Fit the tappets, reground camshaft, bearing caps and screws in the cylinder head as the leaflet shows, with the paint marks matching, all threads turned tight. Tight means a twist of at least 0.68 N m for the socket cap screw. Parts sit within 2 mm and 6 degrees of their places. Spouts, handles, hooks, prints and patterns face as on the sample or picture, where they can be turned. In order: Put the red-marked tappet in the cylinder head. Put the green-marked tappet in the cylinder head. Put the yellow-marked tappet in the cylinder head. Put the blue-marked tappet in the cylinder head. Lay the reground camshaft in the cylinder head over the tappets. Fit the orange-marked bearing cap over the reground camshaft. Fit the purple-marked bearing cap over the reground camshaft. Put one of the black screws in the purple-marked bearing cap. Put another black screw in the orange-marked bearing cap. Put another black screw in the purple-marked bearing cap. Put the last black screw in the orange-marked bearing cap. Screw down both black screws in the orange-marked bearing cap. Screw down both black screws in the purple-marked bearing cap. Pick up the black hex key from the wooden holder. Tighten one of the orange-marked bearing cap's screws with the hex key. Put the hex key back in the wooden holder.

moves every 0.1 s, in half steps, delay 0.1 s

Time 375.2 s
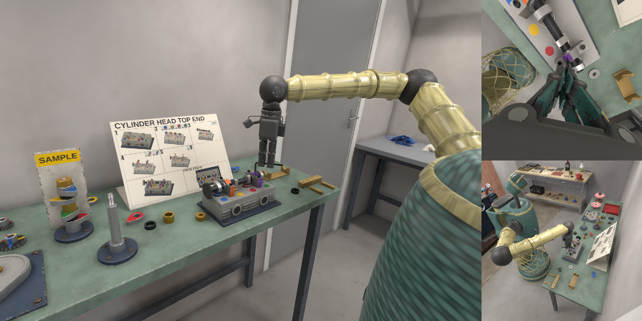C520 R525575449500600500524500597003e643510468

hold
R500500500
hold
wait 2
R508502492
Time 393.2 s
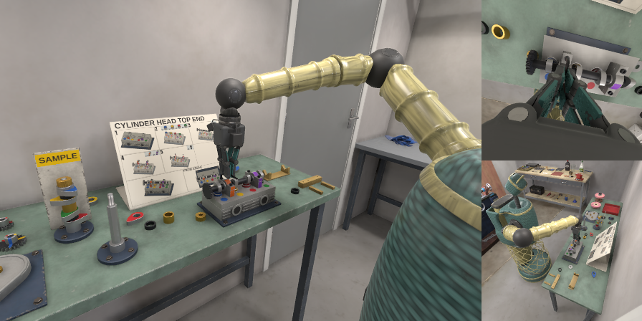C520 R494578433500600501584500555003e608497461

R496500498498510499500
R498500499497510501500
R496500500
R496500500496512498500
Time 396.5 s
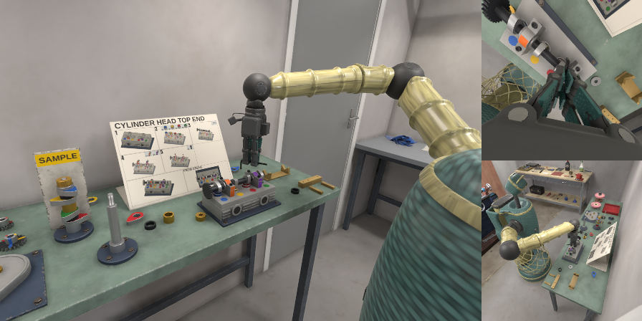C520 R515574452500600500535500594003e636508468

R525500523501484498500
R512502512501492498500
R503506503
R500506500
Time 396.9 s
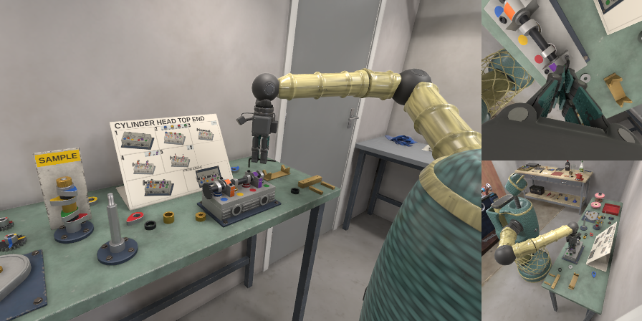C520 R520574456501600500525500597003e639510469

hold
R499502497
hold
R498500499
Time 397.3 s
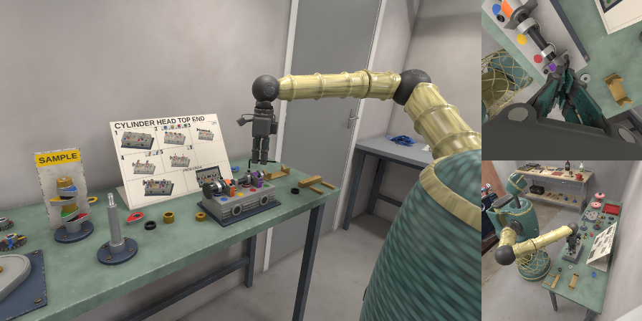C520 R520575456501600500525500597003e639510469

hold
hold
R501504498
R499510497
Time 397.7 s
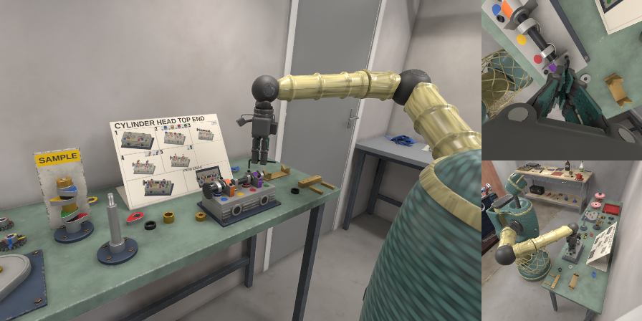C520 R520575456501600500525500597003e639510469

R498510499
R498508499
R501506498
R501508498
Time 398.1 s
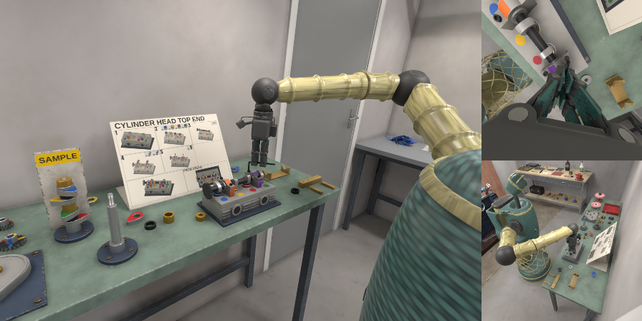C520 R520577456500600500525500597003e639511469

hold
R498508499
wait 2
R497508497498510499500
R497508492498522499500
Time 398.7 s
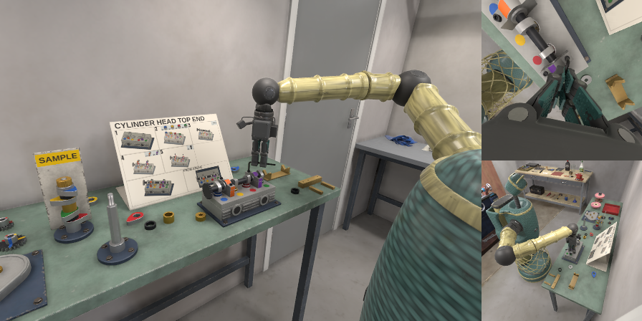C520 R520577456500600500528500596003e639511469

R495508491499530497500
R495508491499532497500
R493508491498532499500
R493508491498532499500
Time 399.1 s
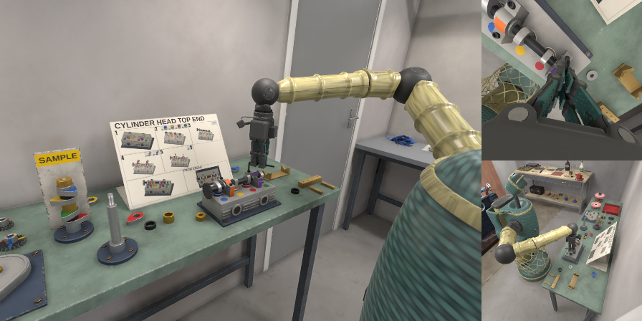C520 R519578454500600500550500587003e638508468

R492502492498532499500
R492502492498532499500e492496499
R492502492498532499500
R492502492498532499500
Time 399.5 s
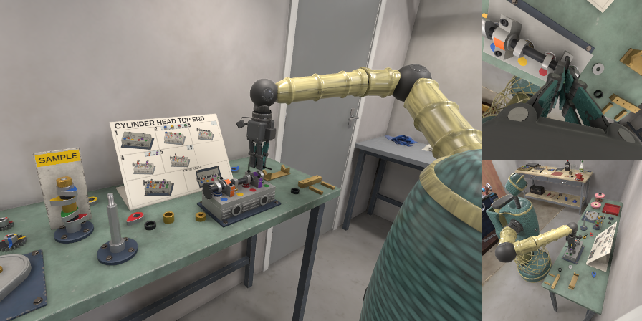C520 R518578452500600500568500573003e637506467

R490502494498532499500
R490502494498532499500
R491502496498528499500
R493502497496522498500
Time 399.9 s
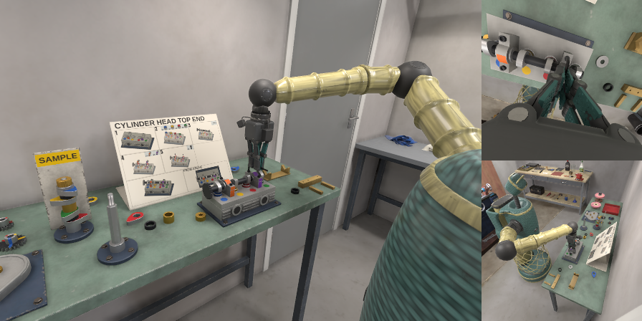C520 R517578451499600501580500560003e635504466

R494502498496516498500
R494502498498512499500
hold
R496502500496508498500
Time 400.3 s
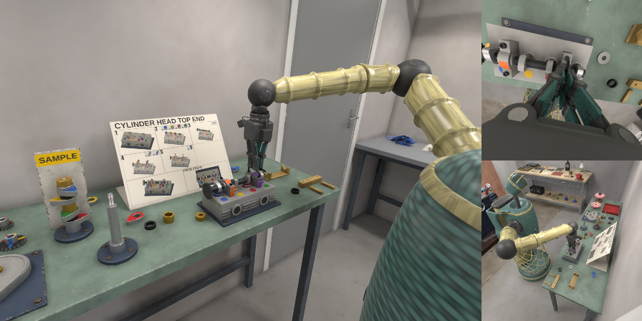C520 R516578451500600501584500554003e634503466

R496502500496510498500
R494502498498512499500
R494502498498512499500
R498500499500500500500
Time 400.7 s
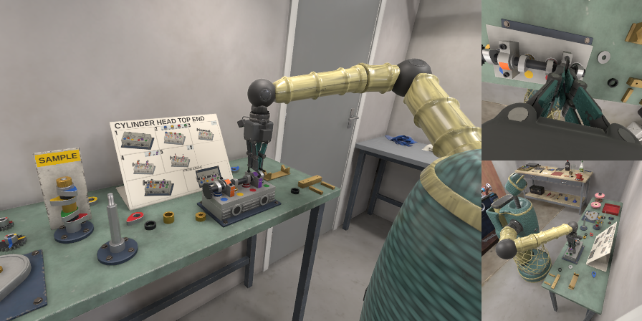C520 R516578451500600501585500552003e634503465

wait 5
R496500498498506499500
hold
hold
R499500502498494499500
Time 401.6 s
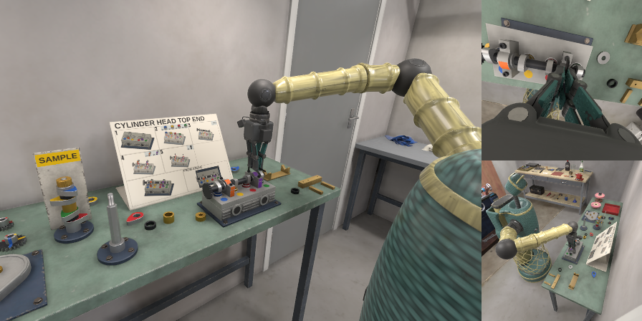C520 R516578451500600501585500553003e634503465

R501500503498486499500
R501500503500490500500
R500500500
hold
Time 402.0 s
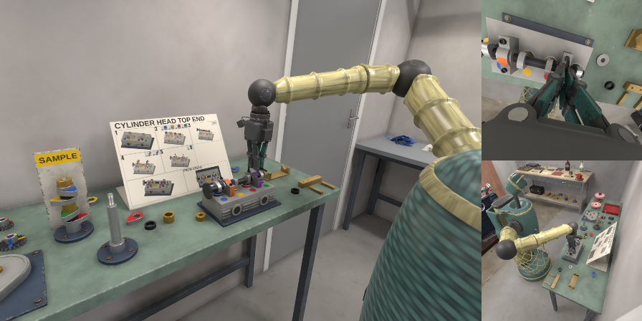C520 R517578451500600501581500559003e635503466

hold
R498496499
R498492499
R498490499
R502488501
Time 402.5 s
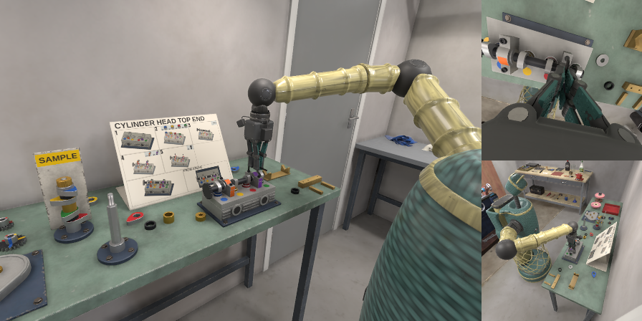C520 R517577451500600501581500559003e635503465

R517478507498506504500
R532470511496514505500
R554480520494524508500
R567502526493532512500
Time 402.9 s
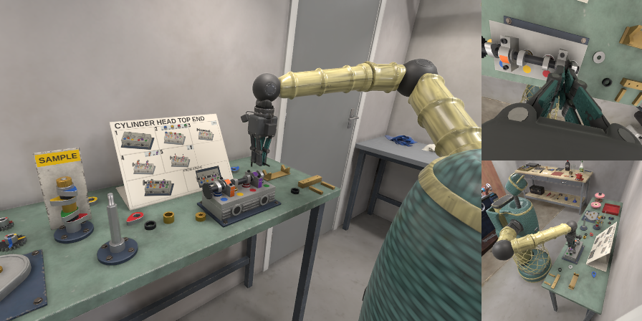C520 R522572453497600499585503553003e646504465

R569516527491536516500
R565518525491538516500
R560518523494538515500e597550495
R556518521496538516500
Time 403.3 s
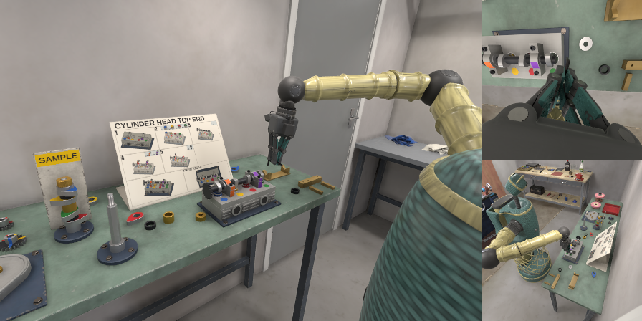C520 R537575459484599496595517527003e668513464

R555518523496538516500
R554518522498538516500
R552518522499538517500
R552516522501538518500
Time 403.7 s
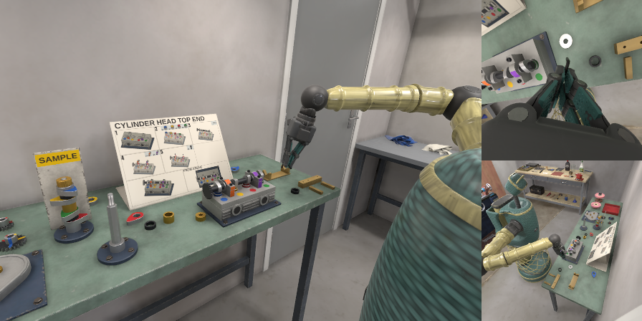C520 R547579464472596499596528501003e683522461

R554516522502538516500
R554518522504538517500
R552518522505538515500
R554518520505538515500
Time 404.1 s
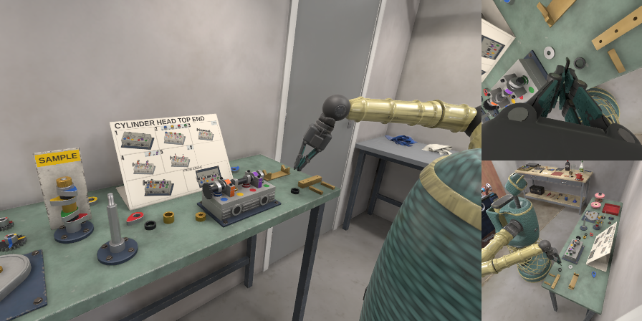C520 R559583469461591511588541475003e702535455

R555516523506538516500
R559520525509538515500
R561522525510538513500
R563522526510538513500
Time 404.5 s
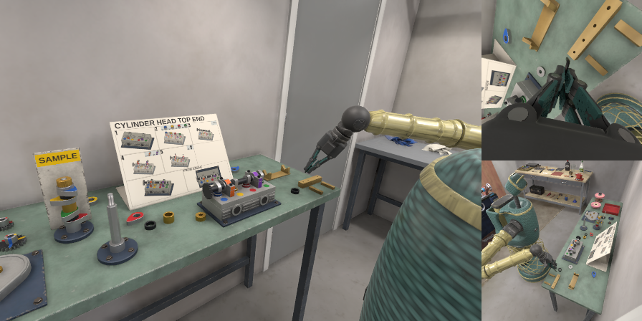C520 R572587474456585528571552453003e716551446

R565524525511536511500
R564526524511532509500
R548528520508522506500
R533528514506514502500
